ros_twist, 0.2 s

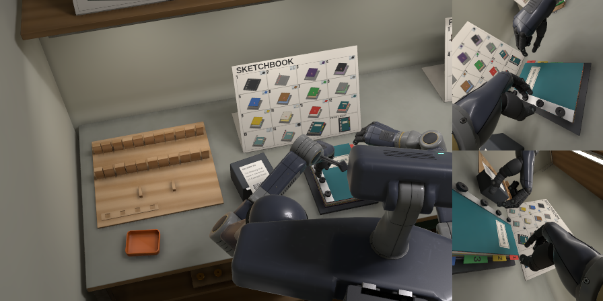R 658 27 97, 38 41 -83, 4 89 45, 9, tips 15 30 124, 15 64 126, 6 44 74, -10 40 66, -21 39 60. L 538 136 93, 0 0 -100, -95 31 0, 23, tips 15 -28 125, 23 -66 126, 6 -66 125, -10 -39 63, -21 -40 58. Base. Camera -494 141 1422, 61 18 -77, 23 -97 -4

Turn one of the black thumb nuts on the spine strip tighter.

right_twist: {linear: {x: 0.000, y: 0.000, z: 0.000}, angular: {x: 0.00, y: 0.00, z: 0.00}}
right_gripper: {position: 0.009}
right_thumb: {thumb_x: 0.000, thumb_y: 0.000, thumb_z: 0.000}
right_index: {index_x: 0.000, index_y: 0.000, index_z: 0.000}
right_middle: {middle_x: 0.000, middle_y: 0.000, middle_z: 0.000}
right_ring: {ring_x: 0.000, ring_y: 0.000, ring_z: 0.000}
right_little: {little_x: 0.000, little_y: 0.000, little_z: 0.000}
left_twist: {linear: {x: -0.153, y: -0.074, z: -0.002}, angular: {x: -0.02, y: -0.03, z: 0.71}}
left_gripper: {position: 0.023}
left_thumb: {thumb_x: 0.000, thumb_y: 0.000, thumb_z: 0.000}
left_index: {index_x: 0.000, index_y: 0.000, index_z: 0.000}
left_middle: {middle_x: 0.000, middle_y: 0.000, middle_z: 0.000}
left_ring: {ring_x: 0.000, ring_y: 0.000, ring_z: 0.000}
left_little: {little_x: -0.001, little_y: 0.002, little_z: 0.006}
cmd_vel: {linear: {x: 0.000, y: 0.000}, angular: {z: 0.00}}
